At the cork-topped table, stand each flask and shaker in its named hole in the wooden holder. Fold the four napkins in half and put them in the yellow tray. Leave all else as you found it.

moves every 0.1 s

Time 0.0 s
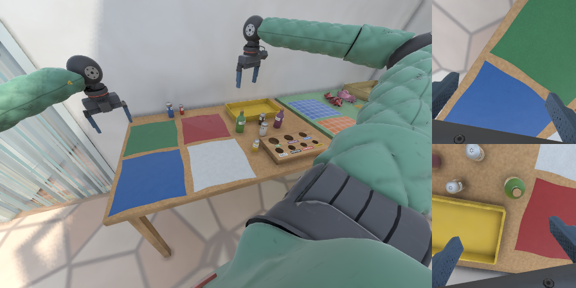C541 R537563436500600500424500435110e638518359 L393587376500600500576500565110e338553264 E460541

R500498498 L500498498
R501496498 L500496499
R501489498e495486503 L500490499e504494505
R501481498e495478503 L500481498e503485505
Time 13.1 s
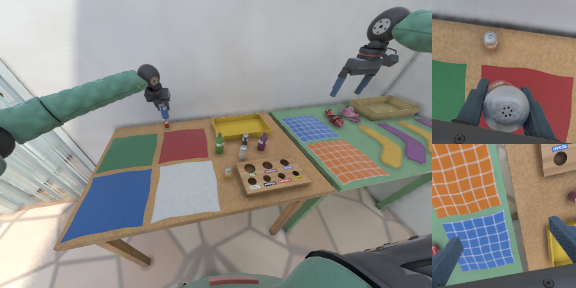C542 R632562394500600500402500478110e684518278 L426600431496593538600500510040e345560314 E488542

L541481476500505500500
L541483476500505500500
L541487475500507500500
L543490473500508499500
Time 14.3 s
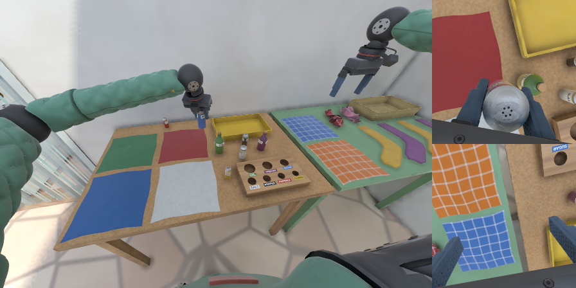C542 R631562394500600500402500478110e684517278 L485591396510593536596500474040e362556328 E488542

L543498470500509500500
L543498470500509500500
L544499470500509500500
L544500471500509500500
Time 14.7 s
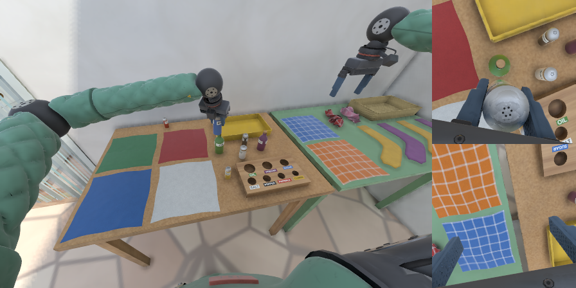C542 R631562394500600500402500478110e684517278 L504592384514593535592500461040e372556335 E488542

L544502473500509500500
L543504476500508499500
L543507478500507499500
L542509481500506500500
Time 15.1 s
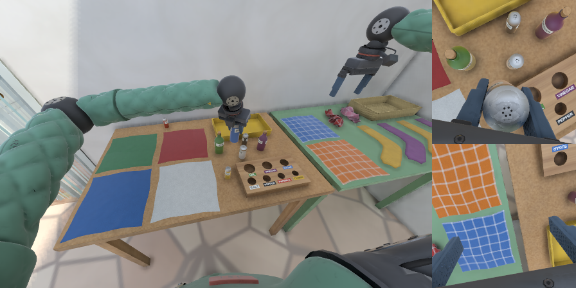C542 R631562394500600500402500478110e683517278 L521594375518593533587500452040e386557342 E488542

L544513484500506500500
L544516486500505500500
L544518488500504499500
L543520490500504499500e544517510
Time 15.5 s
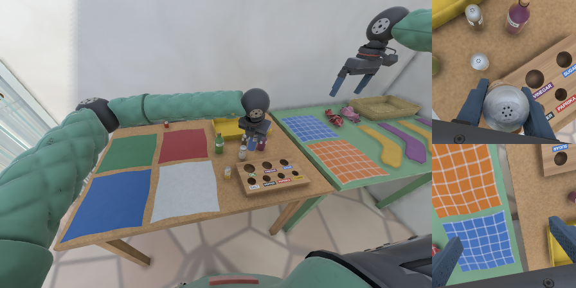C542 R631562394500600500402500478110e683517278 L540602370520593531584500445040e403560348 E488542

L541520491500504500500e542518508
L536516492501504500500
L531513493501503499500
L524512494500502499500
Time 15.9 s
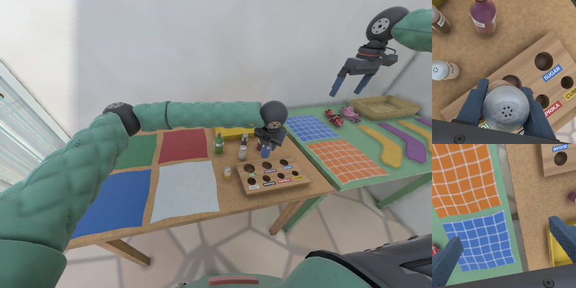C542 R631562394500600500402500478110e683517278 L558611367522593530580500440040e418566351 E488542

L517507495500502500500
L511504496
L505501498
hold
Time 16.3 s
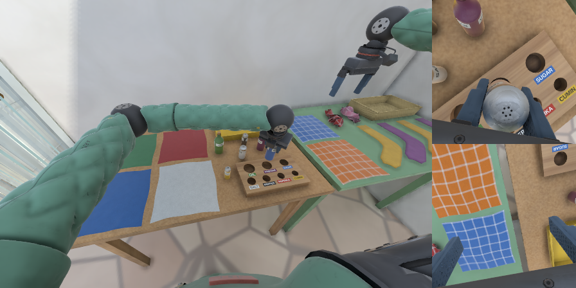C542 R631562394500600500402500478110e683516278 L562613366523593530579500439040e424567351 E488542

hold
hold
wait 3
R500498497
R500498497500499500500
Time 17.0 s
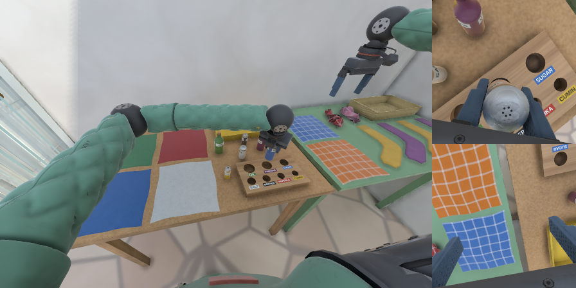C542 R631562394500600500402500478110e683517278 L562613366523593530579500439040e424567351 E488542

R501499496500498500500e498496503
R502500496500497500500e499497501
R502500495500497501500e499499502
R502500495500497501500e499499502
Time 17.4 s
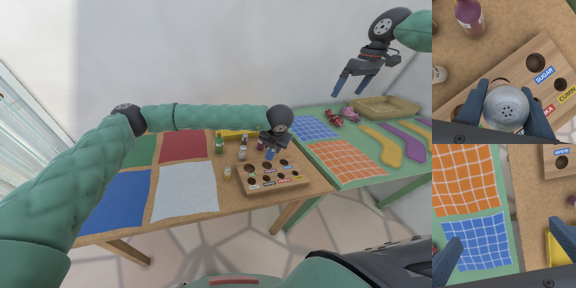C542 R632563393499600500403499475110e683517277 L562613366523593530579500439040e424567351 E488542

R503501494500496500500e500499500
R504502494500495500500e500499500
R504502494500494501500e500500500
R504502493500494501500e500501500
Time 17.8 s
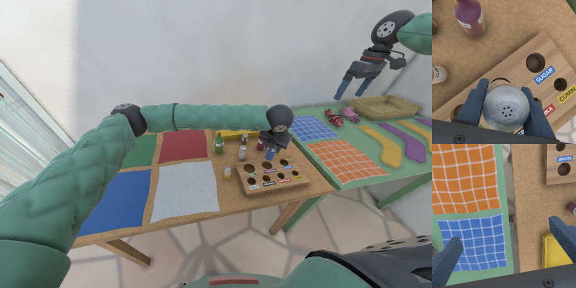C542 R634564391498600499406498467110e684518275 L562613366523593530579500439040e424567351 E488542

R504502492500494501500e501502498
R504503492500493501500e502505498
R505504492501492501500e502506498
R505505492501492501500e502507498
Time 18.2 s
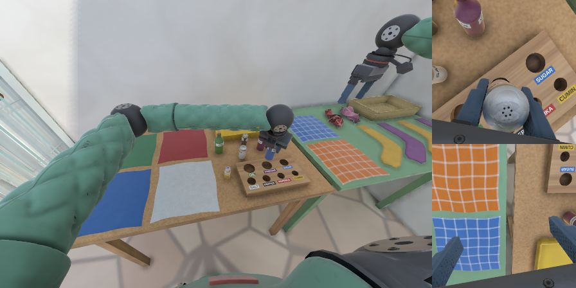C542 R636567389496600500410496456110e685518271 L562613366523593530579500439040e424567351 E488542

R504504492500492501500
R503505492500491502500
R503506492500490502500
R503507491500490502500e504515500
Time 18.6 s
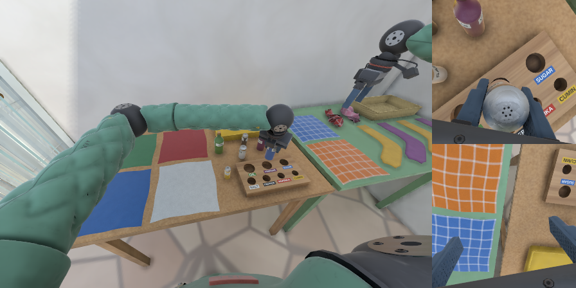C542 R638570386493600499417494444110e686519268 L562613366523593530579500439040e424567351 E488542

R503507491501490502500e504518501
R502507492501490502500e504518500
R501508492501489502500e504519501
R501508493501489502500e504519502
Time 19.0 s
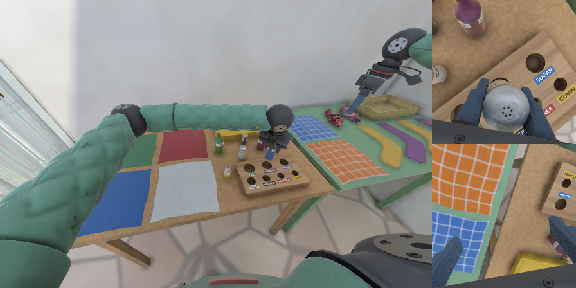C542 R639573383491600499426492433110e687523265 L562613366523593530579500439040e424567351 E488542

R500508493501489502500e504519501
R499508493501489502500e503519503
R499508493501488502500e503518502
R499509493501488503500e503518502
